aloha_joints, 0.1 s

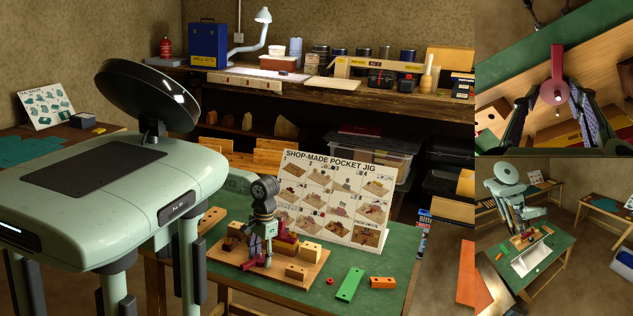R joints -41 95 75 141 75 95 103, 480 -147 874, 0 1 -100, 41 91 1, 52. Torso joints 618. Base. Camera -629 -658 1691, 82 45 -36, 49 -87 2
[-0.716, 1.666, 1.310, 2.460, 1.303, 1.666, 1.797, 0.43, 0.618, 0.000, 0.000, 0.000]

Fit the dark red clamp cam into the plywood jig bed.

[-0.715, 1.666, 1.310, 2.460, 1.302, 1.667, 1.796, 0.52, 0.618, 0.000, 0.000, 0.000]
